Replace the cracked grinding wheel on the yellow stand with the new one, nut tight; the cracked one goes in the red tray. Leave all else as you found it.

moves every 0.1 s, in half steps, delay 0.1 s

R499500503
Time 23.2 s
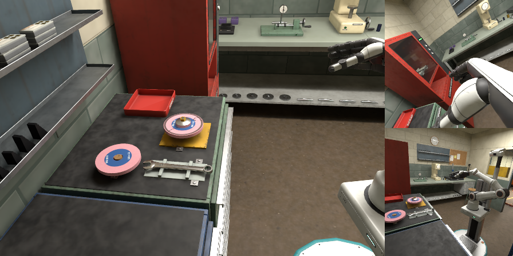C535 R612599481412535531534503594136t521485675i530648677m506649678r482650673l460647646e646618334

R499494503
R498480501e498482501
R500464500e498466501
R501456502e500456500
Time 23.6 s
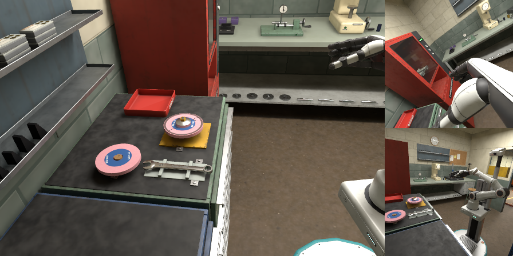C535 R612595481412535531534503594136t521485675i530648677m506649678r482650673l460647646e646614334

R499456503e501454502
R499462503e500458500
R499474503e499470498
hold
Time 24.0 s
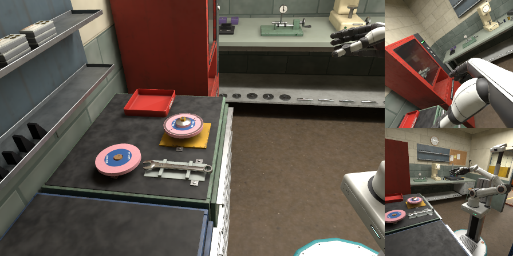C535 R612587481412535531534503594136t521485675i530648677m506649678r482650673l460647646e646605334

hold
hold
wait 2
E505505
E525523
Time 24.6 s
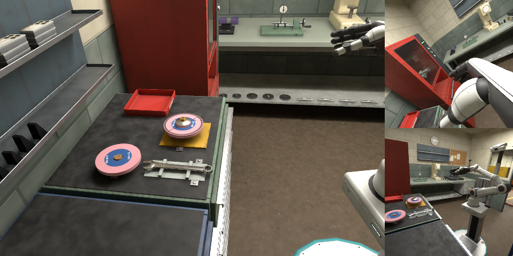C535 R612586481412535531534503594136t521485675i530648677m506649678r482650673l460647646e646605334

E551547
E570564
E566561
E544540
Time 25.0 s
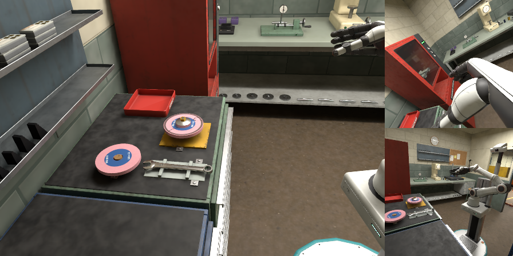C535 R612586481412535531534503594136t521485675i530648677m506649678r482650673l460647646e646605334

hold
hold
hold
hold
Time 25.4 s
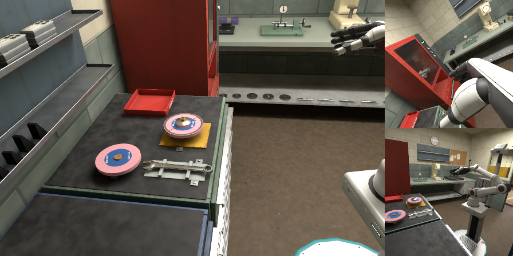C535 R612586481412535531534503594136t521485675i530648677m506649678r482650673l460647646e646605334

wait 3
Ri498500500m500488500r500497501
Ri496500500m500457491r500465500l501486506
Ri493500499m501426462r501423476l505444506
Ri494500499m503433441r503419439l510414476
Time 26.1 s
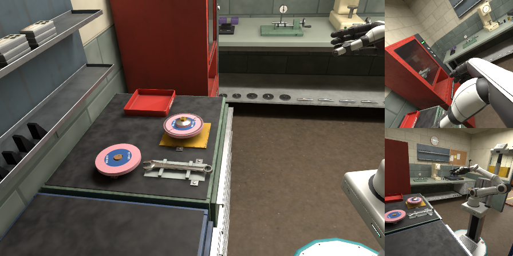C535 R612586481412535531534503594126t521485675i527648677m505616673r482624674l461636651e646605334

Rm505463442r503451432l509431438
Rm503490470r502486455l504471438
Rm500497490l501497469
Rm500500496
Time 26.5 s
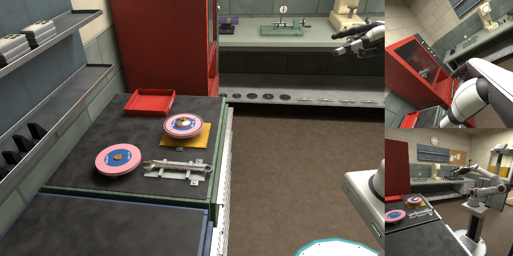C535 R612586481412535531534503594100t521484675i522648676m509562609r485556601l470555591e646605334

Rr501500497l501500497
Rm500500498r500500497
Rr500500497
Rr500500497l500501498
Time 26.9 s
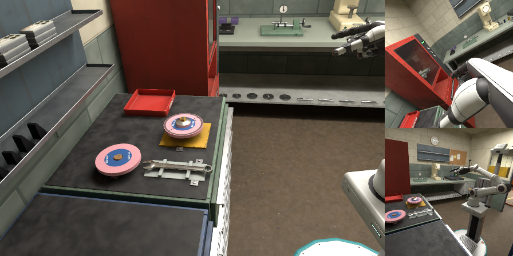C535 R612586481412535531534503594099t521484675i522648676m509562606r486556597l470555586e646605334

R498500502498500500500
Rr500501498
R498500502496500500500
R496500502494498502500
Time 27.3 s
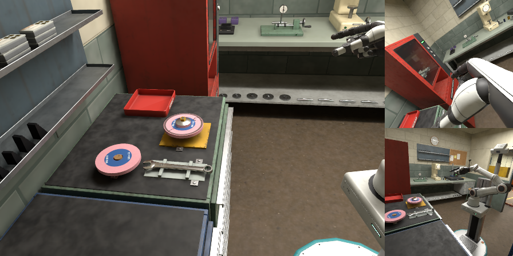C535 R612587481412535530534505594099t521484675i522648676m509562606r486557594l470556585e648604334

R496500502492498502500
R496500504492498500500
R494498504490498500500
R494500504488498502500
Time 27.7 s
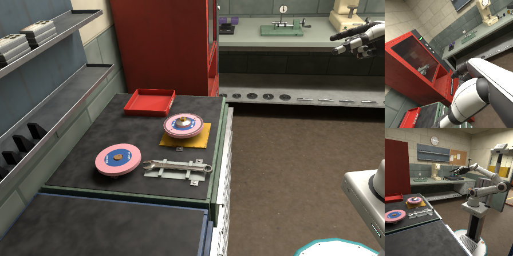C535 R611587481411536527533511594099t521484675i522648676m509562606r486557594l470556585e648601335

R494500504488498502500
R492500504486500502500
R492500504484500502500
R494500506482498502500
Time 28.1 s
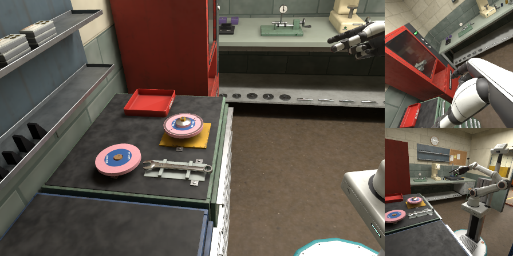C535 R610587482410537522532522592099t521484675i522648676m509562606r486557594l470556585e653596338

R494502508482498502500
R494502508480500500500
R494502508478502500500
R494502510478502500500
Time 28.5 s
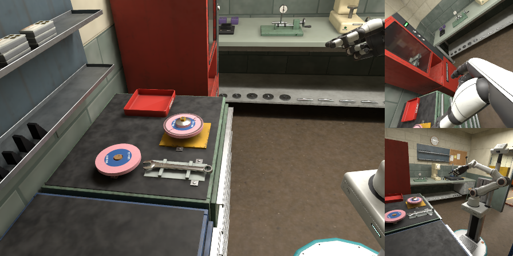C535 R609587483409539517532536588099t521484675i522648676m509562606r486557594l470556585e656589342

R494502510478502500500
R494504512476502500500
R496506514474504499500
R496506516474506499500
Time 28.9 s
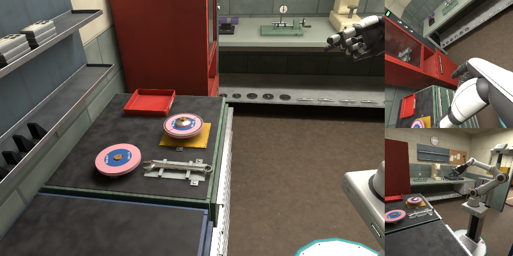C535 R608588484410541512534552579099t521484675i522648676m509562606r486557594l470556585e660581349

R496506518474508499500
R496508518474508497500
R498508520472510495500
R498508524472512495500
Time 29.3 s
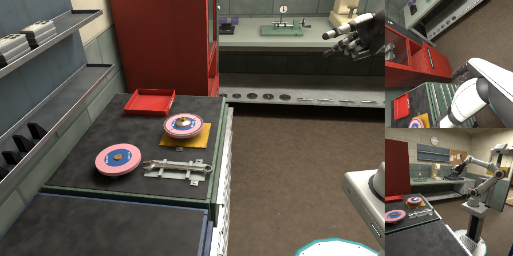C535 R608590488411546509541566563099t521484675i522648676m509562606r486557594l470556585e664573358

R501510526472514493500
R501510528472516493500
R501510530474518491500
R499512532474520491500
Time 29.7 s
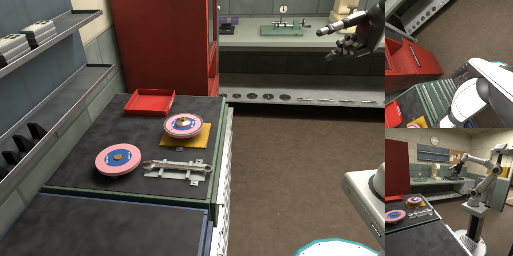C535 R608593494416553510552574543099t521484675i522648676m509562606r486557594l470556585e666565371

R499514532474522489500
R499516534476522486500
R497516534478524486500
R493516534480526484500
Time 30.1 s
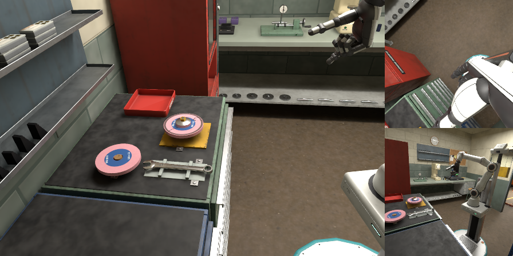C535 R609597501424563514565574518099t521484675i522648676m509562606r486557594l470556585e666558385

R485518532482524480500
R473522527486520478500
R458522513492512480500
R448520495496502484500
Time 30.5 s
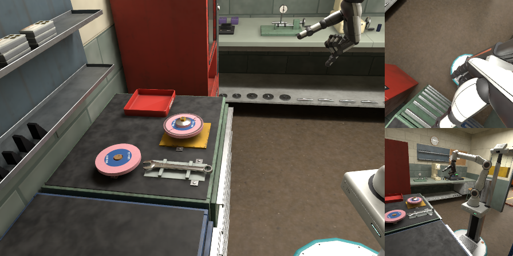C535 R604602507437576517577564499099t521484675i522648676m509562606r486557594l470556585e664554400

R444518479500492486500
R439516467502484488500
R439514457502478490500
R439516451504476492500
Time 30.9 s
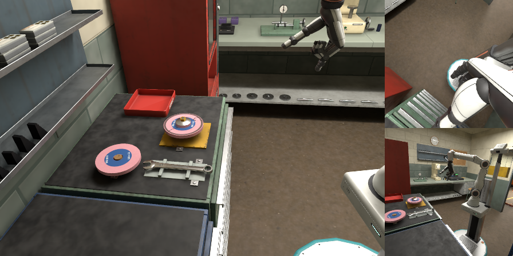C535 R591606500445582512583555508099t521484675i522648676m509562606r486557594l470556585e664554405

R441516445504472492500
R443514443504472494500
R447512441504472494500
R449512439504472494500
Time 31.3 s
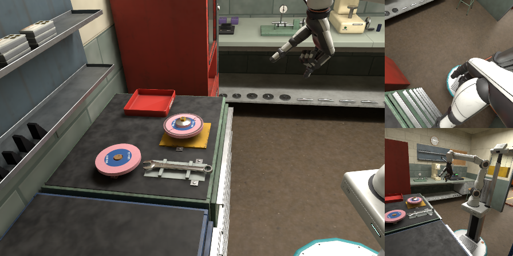C535 R579610487449586504583548528099t521484675i522648676m509562606r486557594l470556585e666554407

R451512439504472494500
R453514437506472494500
R457514435506472494500
R461512433506472496500
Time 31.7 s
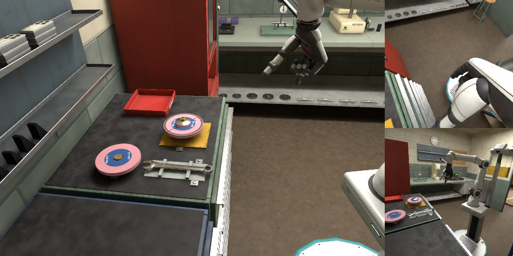C535 R568613473454589498578541547099t521484675i522648676m509562606r486557594l470556585e667554409

R463510431506472496500
R467510431506472496500
R469510431506472496500
R471508433506474498500
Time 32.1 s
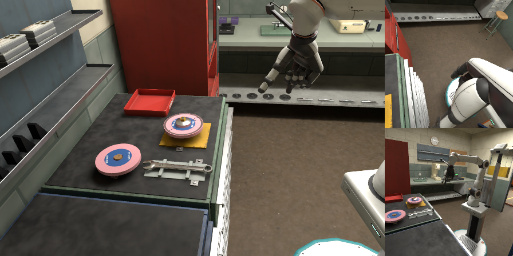C535 R561615457459591494568535565099t521484675i522648676m509562606r486557594l470556585e669554411

R475508432506474498500
R479508430506474498500
R481508432506474498500
R483508432506474498500
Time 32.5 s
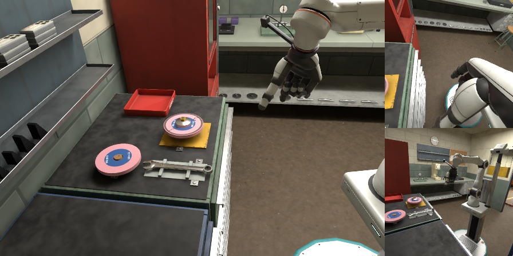C535 R556617441463593492554528579099t521484675i522648676m509562606r486557594l470556585e669554413

R487508434506474498500
R489506434506474498500
R491504438506476500500
R493506440504476500500
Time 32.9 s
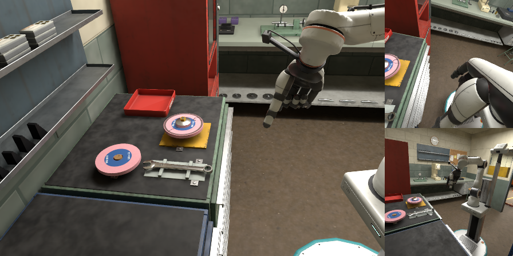C535 R553619427466594492539522590099t521484675i522648676m509562606r486557594l470556585e669554416

R497506440504476500500
R499504440506478500500
R501504442506478500500
R501506444504478500500
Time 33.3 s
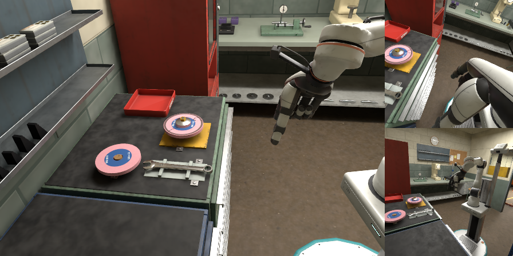C535 R553620413468594491523516596099t521484675i522648676m509562606r486557594l470556585e669554418

R503504446504480500500
R503502448504480502500
R505502450504480502500
R507504452504482502500
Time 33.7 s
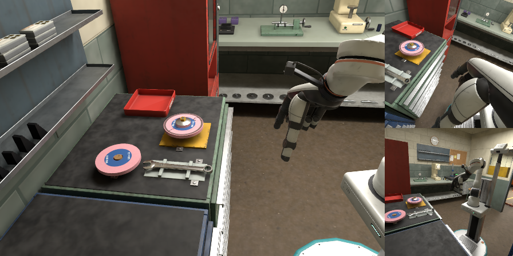C535 R553621401469595491507512599099t521484675i522648676m509562606r486557594l470556585e669554420

R507504456504482500500
R507502458502482500500
R507502460502484502500
R509502464502486502500
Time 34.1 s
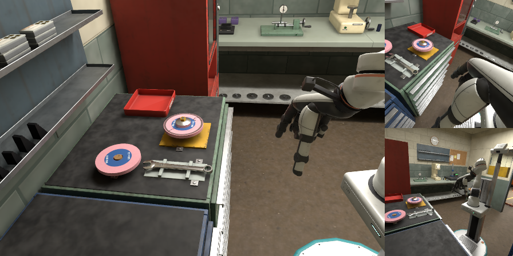C535 R555622391470595491495508600099t521484675i522648676m509562606r486557594l470556585e668554421

R509502466502486502500
R509500470502488500500
R509502472502488500500
R507502474502488500500
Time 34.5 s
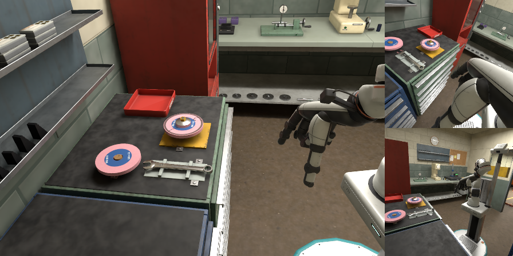C535 R557623384470595490485505599099t521484675i522648676m509562606r486557594l470556585e668554422

R508500476502490502500
R508500478502492502500
R508500482500492500500
R506500486500492500500
